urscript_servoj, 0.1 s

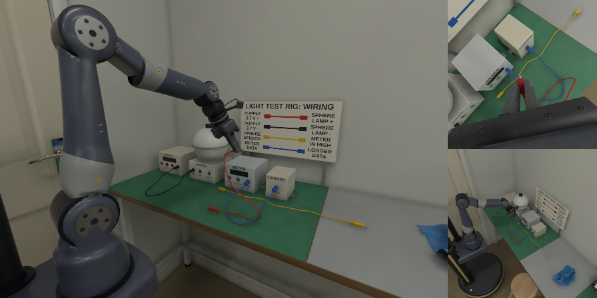R joints 11 13 91 -14 48 28, 522 -132 227, 43 -27 -86, -53 -85 0, 12. Torso joints 433. Base. Camera -133 -486 412, 82 51 -24, 53 -85 -2
servoj([0.1959, 0.2314, 1.5807, -0.2413, 0.8431, 0.4855])
rq_move(228)
set_torso([0.433])
set_base([0.000, 0.000, 0.0000])

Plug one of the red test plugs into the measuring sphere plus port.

servoj([0.0921, 0.2342, 1.6066, -0.2582, 0.8195, 0.5163])
rq_move(255)
set_base([0.000, 0.000, 0.0001])
